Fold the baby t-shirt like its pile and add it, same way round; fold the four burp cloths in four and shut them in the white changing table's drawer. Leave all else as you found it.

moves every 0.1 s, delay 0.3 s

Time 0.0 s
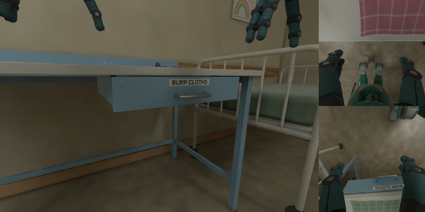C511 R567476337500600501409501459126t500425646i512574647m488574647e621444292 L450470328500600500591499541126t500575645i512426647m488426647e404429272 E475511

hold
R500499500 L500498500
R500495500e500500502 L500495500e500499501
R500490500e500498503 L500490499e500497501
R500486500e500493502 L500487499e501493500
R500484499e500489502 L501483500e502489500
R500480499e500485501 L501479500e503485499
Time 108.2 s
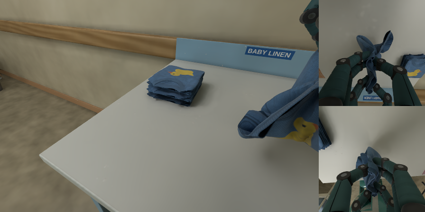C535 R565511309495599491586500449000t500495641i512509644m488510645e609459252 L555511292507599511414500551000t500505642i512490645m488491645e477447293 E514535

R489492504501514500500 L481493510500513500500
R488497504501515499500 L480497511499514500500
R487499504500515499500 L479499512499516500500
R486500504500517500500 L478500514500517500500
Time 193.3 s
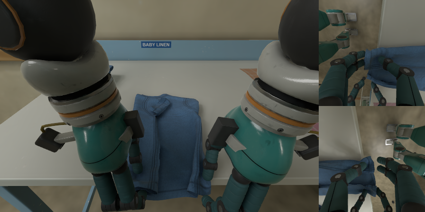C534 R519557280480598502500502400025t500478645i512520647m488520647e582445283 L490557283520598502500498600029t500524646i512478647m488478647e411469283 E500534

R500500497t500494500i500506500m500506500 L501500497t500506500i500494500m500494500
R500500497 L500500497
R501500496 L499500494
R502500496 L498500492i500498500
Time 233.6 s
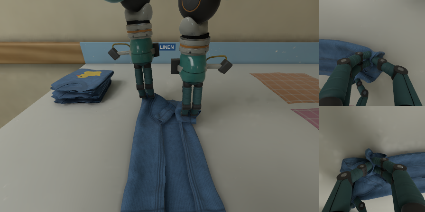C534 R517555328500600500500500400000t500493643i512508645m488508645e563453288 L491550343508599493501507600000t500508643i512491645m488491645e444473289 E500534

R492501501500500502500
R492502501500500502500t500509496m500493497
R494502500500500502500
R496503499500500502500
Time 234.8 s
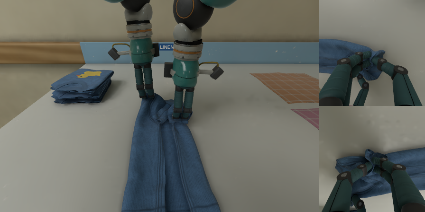C534 R511557328495600500500500400000t500492644i512507645m488508645e562456289 L491550343508599493501507600000t500508643i512491645m488491645e444473289 E500534

Rt500493501i500505501
Rt500492501i500507501m500504501
Rt500493500i500506501m500503500
Rt500495500
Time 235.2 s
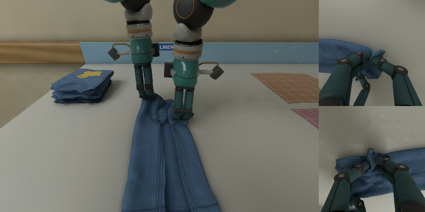C534 R511557328495600500500500400012t500485645i512514646m488514646e562456289 L491550343508599493501507600000t500508643i512491645m488491645e444473289 E500534

Rt500495500i500506500m500504500
Rt500496500
Rt500495500i500507500m500505500
Rt500495500i500506500m500504500
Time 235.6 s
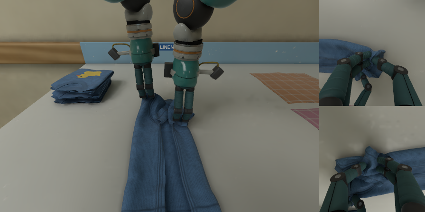C534 R511557328495600500500500400023t500478646i512519647m488517646e562456289 L491550343508599493501507600000t500508643i512491645m488491645e444473289 E500534

Rt500494500i500507500m500506500
R501497502500500499500t500495500i500506500
R503493504500500498500t500496500i500504500
R504490506500500498500t500497500i500501500m500501500
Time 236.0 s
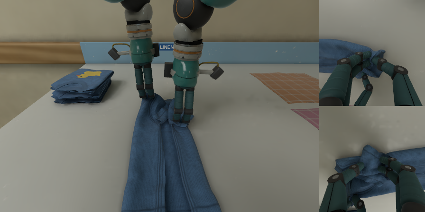C534 R511557328495600500500500400034t500473645i512526647m488521646e562456289 L491550343508599493501507600000t500508643i512491645m488491645e444473289 E500534

R504490506500500498500t500506499i500495499m500496499
R504490506500500498500t500512497i500490498m500492498
R504491505500500498500t500515497i500489498m500490498
R503494504t500499501i500500501m500504501
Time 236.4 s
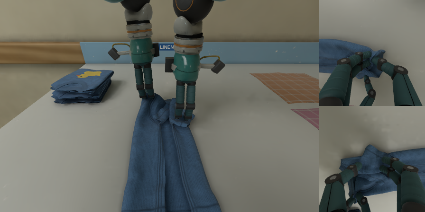C534 R513554330497600500500500400042t500468645i512530647m488525646e562455289 L491550343508599493501507600000t500508643i512491645m488491645e444473289 E500534

R501498502500500499500
hold
Rm500504501
hold
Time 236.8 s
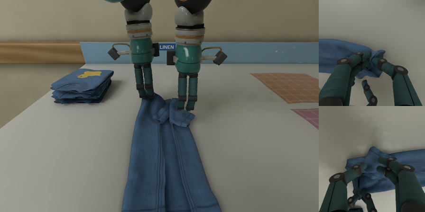C534 R514551332500600500500500400027t500478644i512523646m488520646e561453288 L491550343508599493501507600000t500508643i512491645m488491645e444472289 E500534

Rm500501500
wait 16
R499501506499500501500
R497502513498500502500
R496504517497500503500
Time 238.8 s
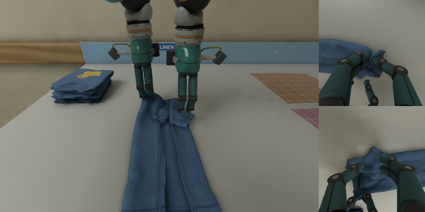C534 R514551332500600500500500400035t500473645i512526647m488526647e561453288 L491550343508599493501507600000t500508643i512491645m488491645e444473289 E500534

R496504517497500503500
R497504514498500503500
R498504511498500502500
R498506506
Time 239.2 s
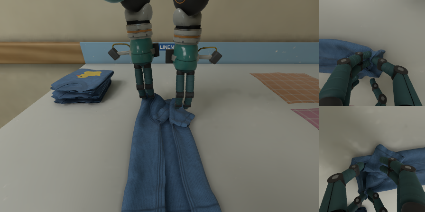C534 R513552338497600497500497400035t500473645i512526647m488526647e559459289 L491550343508599493501507600000t500508643i512491645m488491645e444473289 E500534

R499507503500500501500
R499508501
R500509501
R500508500
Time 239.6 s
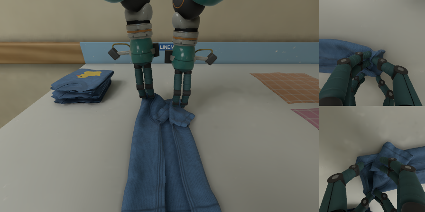C534 R512554342494600494500494400035t500473645i512526647m488526647e555466289 L491550343508599493501507600000t500508643i512491645m488491645e444472289 E500534

R500505500
R500503500m500499500
R500502500
hold
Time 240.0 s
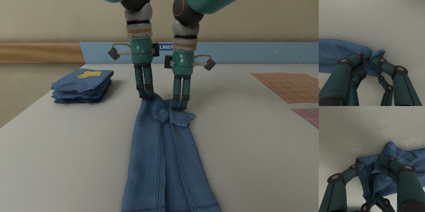C534 R512558342494600494500494400035t500473645i512526647m488526646e554469289 L491550343508599493501507600000t500508643i512491645m488491645e444473289 E500534

hold
R500502500t500503499i500497499m500498500
Rt500510497i500492498m500493498
Rt500516495i500487497m500488497
Rt500517494i500486496m500486496
Rt500513496i500488497m500488498
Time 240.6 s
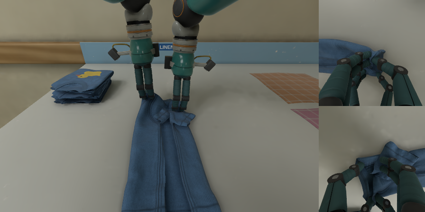C534 R512558342493600494500494400033t500475645i512525646m488525646e554469289 L491550343508599493501507600000t500508643i512491645m488491645e444473289 E500534

R500501501t500509498i500491498m500491499
Rt500504500i500495500
R500501500t500500501i500499501m500497500
Rt500499502
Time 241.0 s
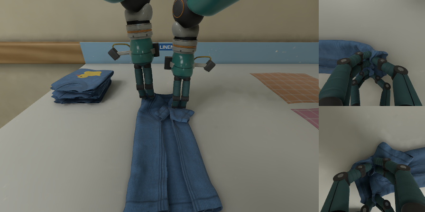C534 R512558342494600494500494400002t500492640i512510643m488512643e554469289 L491550343508599493501507600000t500508643i512491645m488491645e444473289 E500534

Rt500498502i500501501m500500501
Rt500495503i500504502m500502502
Rt500493503i500506503m500504503
Rt500495502i500504502m500504502
Rt500498501m500502502
Rt500503501i500498501m500499502
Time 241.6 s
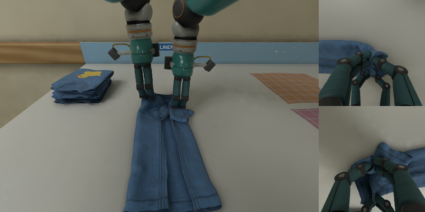C534 R512558342494600494500494400006t500488644i512511645m488512645e554469289 L491550343508599493501507600000t500508643i512491645m488491645e444473289 E500534

Rt500504500i500497500m500498501
Rt500505500i500496500m500497501
Rt500505500i500496500m500496501
Rt500505500i500496501
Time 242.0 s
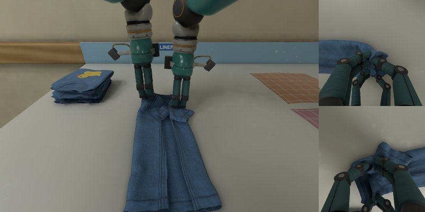C534 R512558342493600494500494400009t500486646i512512646m488512646e554469289 L491550343508599493501507600000t500508643i512491645m488491645e444473289 E500534

Rt500506500i500496500m500501500
Rt500507500i500494500
Rt500502499i500493499
Rt500504498i500497499
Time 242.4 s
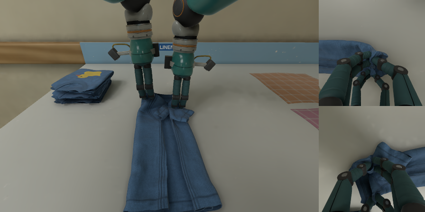C534 R512558342493600494500494400003t500490646i512509647m488510647e554469289 L491550343508599493501507600000t500508643i512491645m488491645e444473289 E500534

Rt500511495i500492496m500493498
Rt500519491i500487494m500488496
Rt500523488i500483492m500484494
hold
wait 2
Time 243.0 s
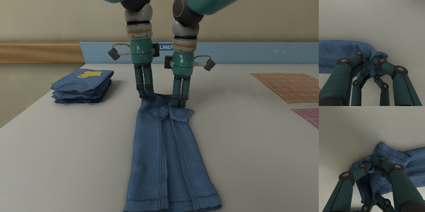C534 R512558342494600494500494400000t500492646i512507647m488511646e554469289 L491550343508599493501507600000t500508643i512491645m488491645e444473289 E500534

hold
R500502500
R501499500
R501496500
R501493501
R501490501
R501489500
R501490500
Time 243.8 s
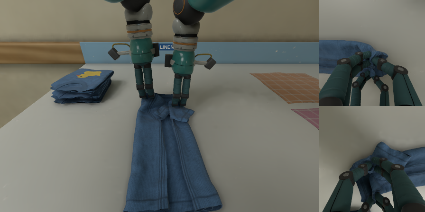C534 R512556342494600494500494400000t500492646i512507647m488511646e555468289 L491550343508599493501507600000t500508643i512491645m488491645e444472289 E500534

R501491501
R500493501
R500496500
hold
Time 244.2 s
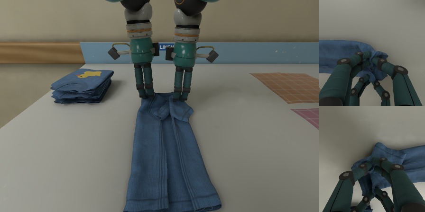C534 R513552342494600494500494400000t500492646i512507647m488511646e556465289 L491550343508599493501507600000t500508643i512491645m488491645e444472289 E500534

hold
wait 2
R501493495503500500500 L500493495504500500500
R501486490507501500500 L500485489507500500500
R501480487508501500500 L500480485508499500500
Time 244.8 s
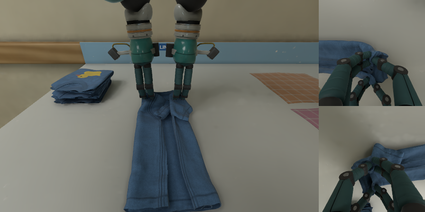C534 R513550342494600494500494400000t500492646i512507647m488511646e556464289 L491550343508599493501507600000t500508643i512491645m488491645e444472289 E500534

R501482484507500500500e515465495 L501482483508499501500
R501483484507500501500e512465493 L501482483508500501500
R502484484508501501500e511467492 L501484482507500500500
R502485482509501500500 L501486479508499500500
